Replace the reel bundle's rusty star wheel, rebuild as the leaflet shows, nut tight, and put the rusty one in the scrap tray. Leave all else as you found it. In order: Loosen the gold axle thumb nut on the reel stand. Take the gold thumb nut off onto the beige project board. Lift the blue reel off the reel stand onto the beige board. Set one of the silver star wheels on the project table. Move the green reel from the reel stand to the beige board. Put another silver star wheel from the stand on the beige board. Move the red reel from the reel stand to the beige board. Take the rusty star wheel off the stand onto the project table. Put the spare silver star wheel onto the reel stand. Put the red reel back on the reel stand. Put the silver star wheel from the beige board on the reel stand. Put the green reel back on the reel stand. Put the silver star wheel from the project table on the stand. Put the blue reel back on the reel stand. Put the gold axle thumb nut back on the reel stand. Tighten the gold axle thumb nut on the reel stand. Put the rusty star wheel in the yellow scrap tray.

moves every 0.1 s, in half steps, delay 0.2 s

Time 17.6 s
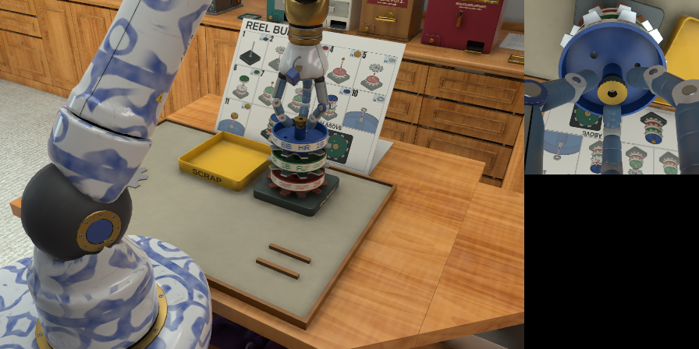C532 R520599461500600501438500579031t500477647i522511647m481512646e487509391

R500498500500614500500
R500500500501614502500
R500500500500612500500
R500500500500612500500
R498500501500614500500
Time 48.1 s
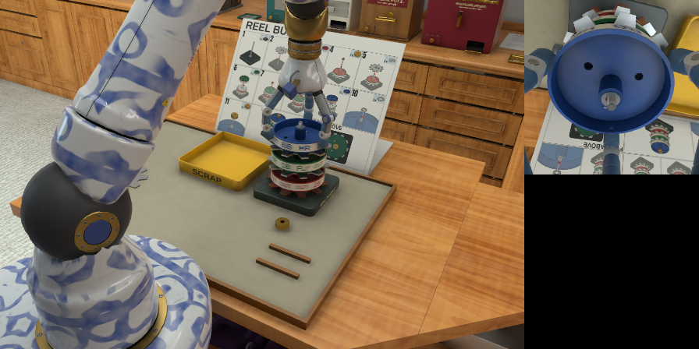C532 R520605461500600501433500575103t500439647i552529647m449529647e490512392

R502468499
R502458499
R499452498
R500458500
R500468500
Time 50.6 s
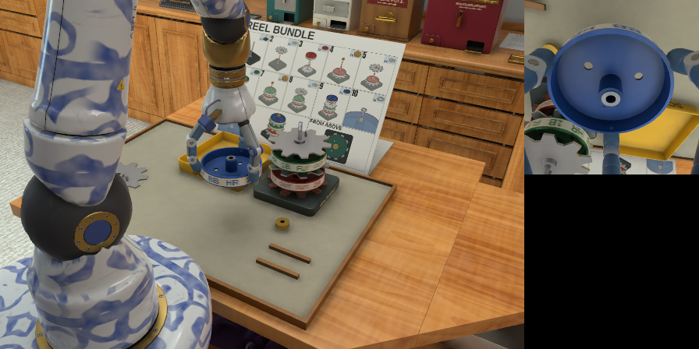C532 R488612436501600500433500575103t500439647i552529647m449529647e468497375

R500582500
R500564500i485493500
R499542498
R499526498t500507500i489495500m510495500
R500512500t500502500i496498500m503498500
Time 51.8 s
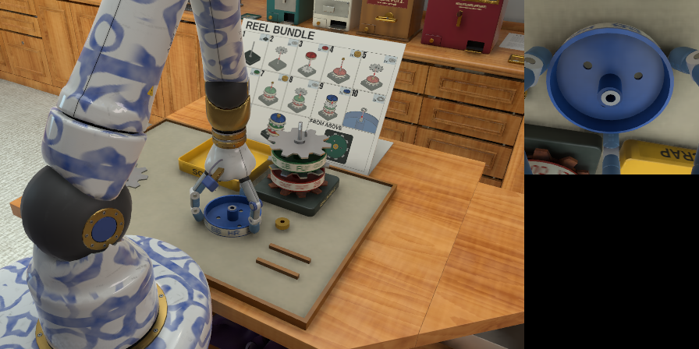C532 R487636436501600500434500575109t500436647i554531646m446530647e480506391

Ri502502500
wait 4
R500498500
hold
hold
hold
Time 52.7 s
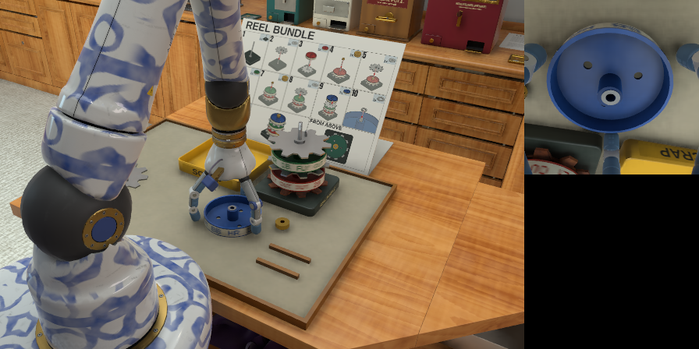C532 R487636436501600500434500575120t500431647i559534647m441534647e480506391

R500488500
R500474500
R500450500
R502426499
R500402500
R503388501t500505500i498499500m503499500
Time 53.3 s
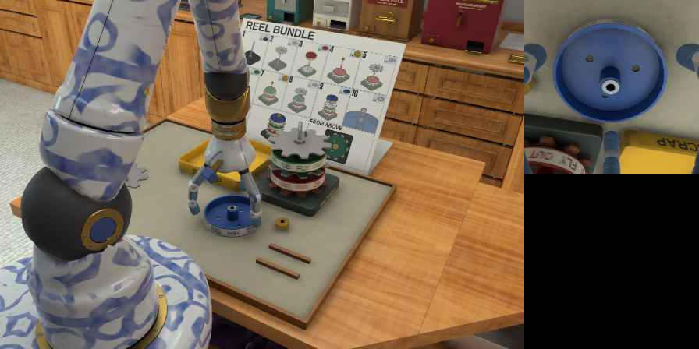C532 R487630436501600500434500575120t500431647i559534647m441534647e478504387

R516392510500496500500t500507500i496497500m504498500
R535408522498490501500m504498500
R562432541499484503500t500503500i496497500m504497500
R585452556499478503500i496498500m503498500
R599472565500476500500i497499500
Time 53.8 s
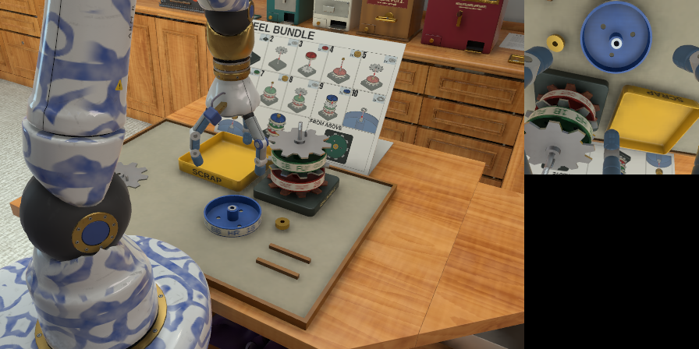C532 R491604438501600501431500572112t500437647i556532647m444532647e468497374

R601486566500476500500t500498500m502499500e580542546
R592494558500478500500t500503501i493496501m507496501e574544541
R579496548502480499500t500501500i498499500m502499500
R553498535501486497500i501500500m499501500
R533500523501492497500
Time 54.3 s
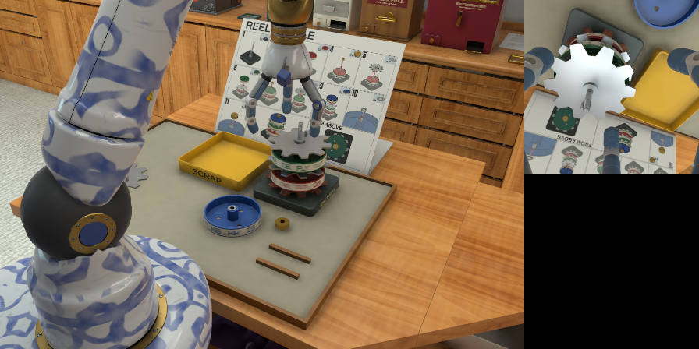C532 R514596454499600500418499557105t500437647i552530647m448530647e485505384

R516500512
R507500502502498499500i501501500
R502500499
hold
R500502500
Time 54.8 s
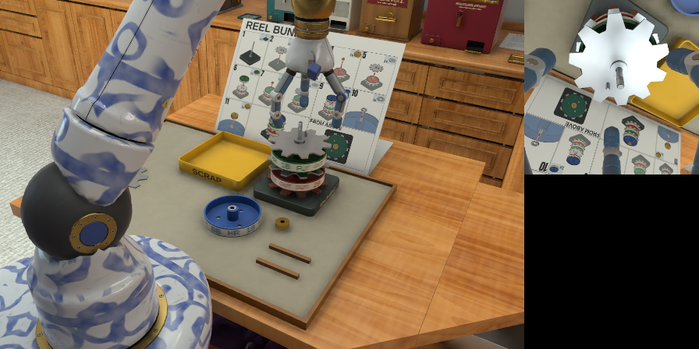C532 R522596459500600501414499551105t500439647i553530647m448530647e491510388

R500516500
R500534500
R500548500
R500552500
R499540498
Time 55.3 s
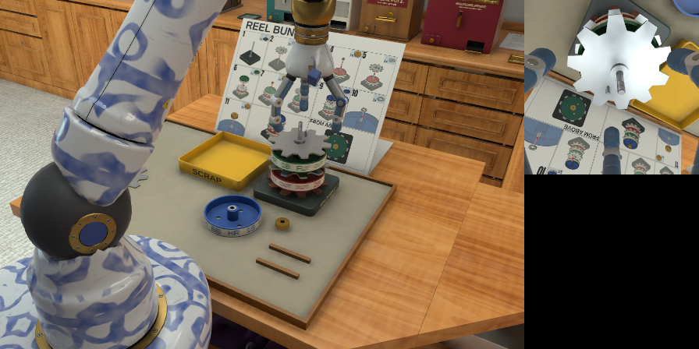C532 R522600459500600501414499550106t500439647i553530647m447531647e491511388

R500524500t500503500i498499500m502499500
R500512500t500506500i496498500m504497500
hold
Ri496498500m504497500
Ri496497500m504498500
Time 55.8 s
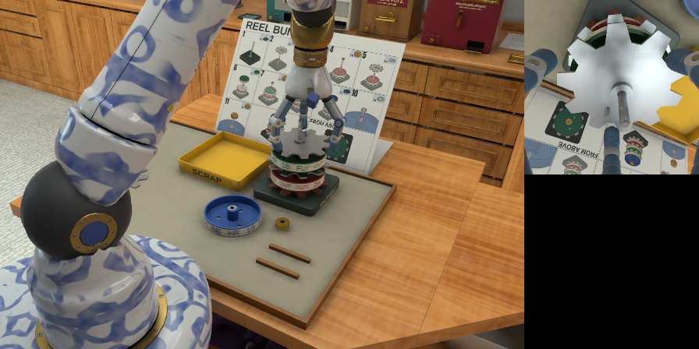C532 R522609459500600501414499551102t500441647i551530647m449530647e494513390

Ri496497500m504498500
Rt500502500i496497500m505498500
Rt500503500i496498500m505498500
Rt500503500i496498500m505498500
Rt500503500i495498500m505498500
Rt500503500m501500500
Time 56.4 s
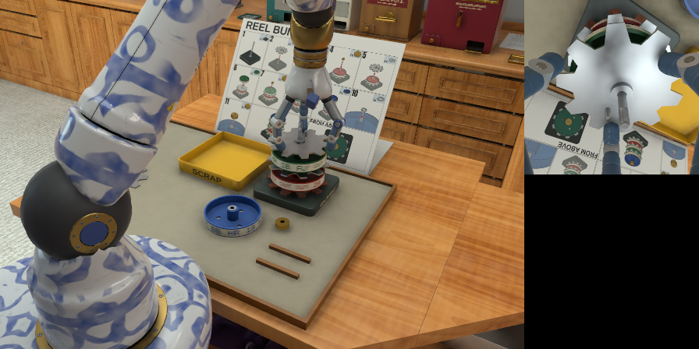C532 R522609459500600501414499551090t500447647i546526647m455526647e494513390

Rt500504500i499500500
Rt500505500
Rt500505500m501500500
Rt500505500
Rt500505500
Rt500505500
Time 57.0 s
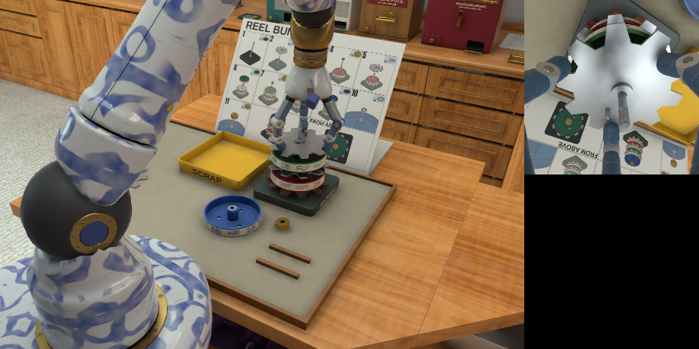C532 R522609459500600501414499550085t500453647i546526647m455526647e494513390

Rt500505500
Rt500505500
Rt500505500
Rt500505500
Rt500505500
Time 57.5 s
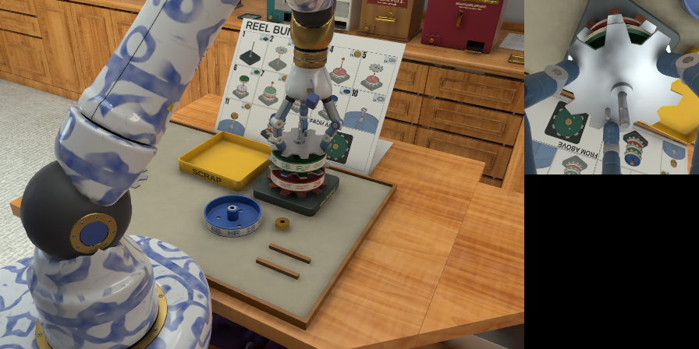C532 R522609459500600501414499550080t500460647i546526647m455526647e494513390

Rt500506500
Rt500506500
Rt500501499i498499500m502499500
Rt500505498i492496500m508496500
Rt500509497i487492499m513492499
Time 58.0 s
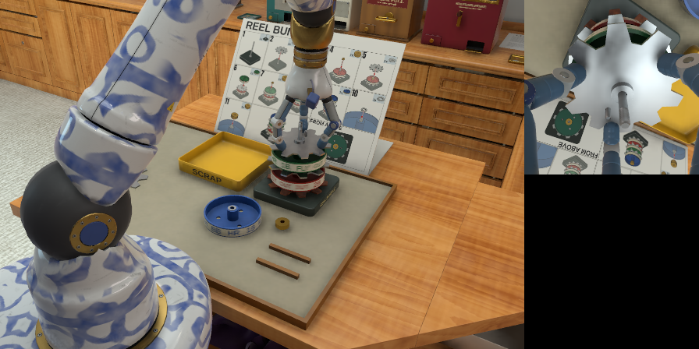C532 R522608459500600501414499551076t500466647i546526646m455526646e494513390

Rt500512496i483491498m517490498
R500500500
R500494500
R500480500
R500464500
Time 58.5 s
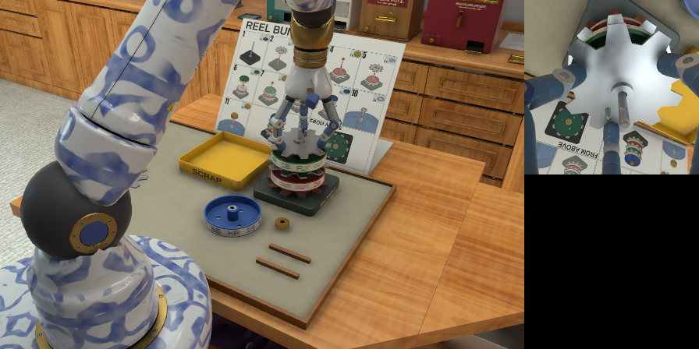C532 R522608459500600501414499550076t500466646i545526647m455526647e494513390

R500450500
R500442500
R500448500
R500462500
R500480500
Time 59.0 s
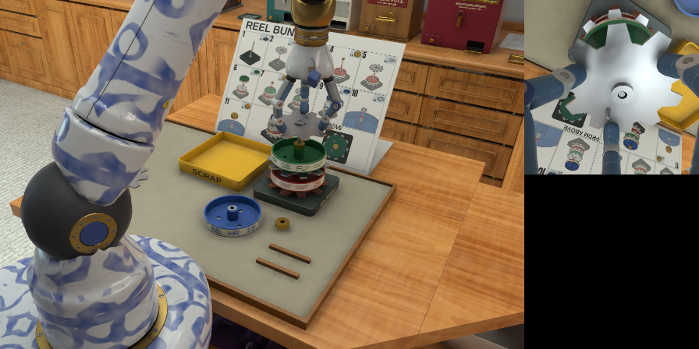C532 R522597459500600501414499550076t500466646i545526647m455526647e491510388

hold
hold
hold
R501488497
R505478490
R514478466
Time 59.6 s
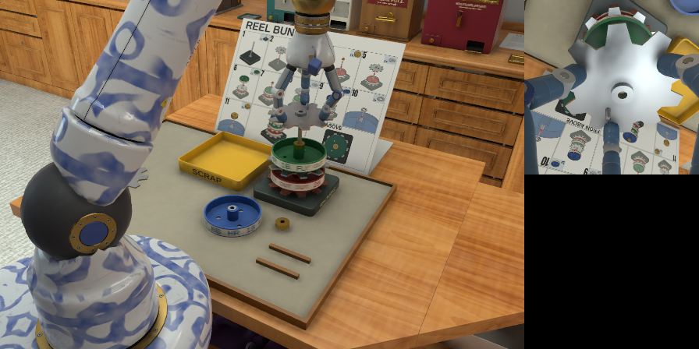C532 R522594459500600501414499550076t500466646i545526647m455526647e490509387

R526488437
R539508412
R546530395
R550544387
R550548387
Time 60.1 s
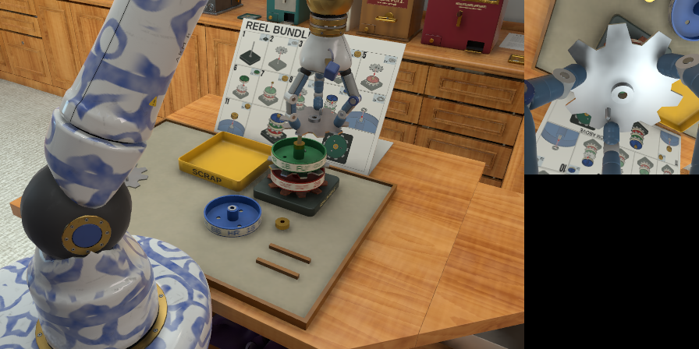C532 R529592445500600501414499550076t500466646i545526647m455526647e488505380

R550550387
R548550388
R548550388498500501500
R547554392
R547564397
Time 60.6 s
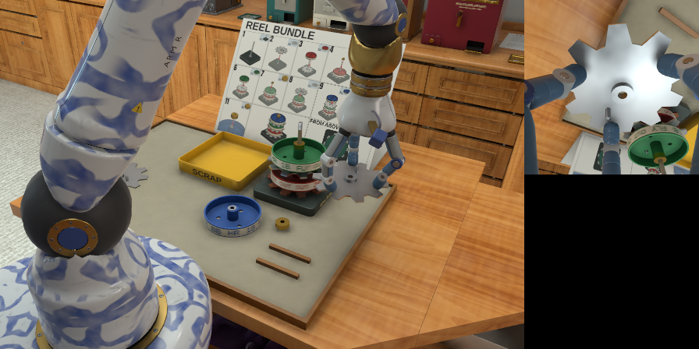C532 R542606415500600501414499550076t500466646i545526647m455526647e489503368

R543574404
R531588427500500500500
R520596451
R509586476
R502566493
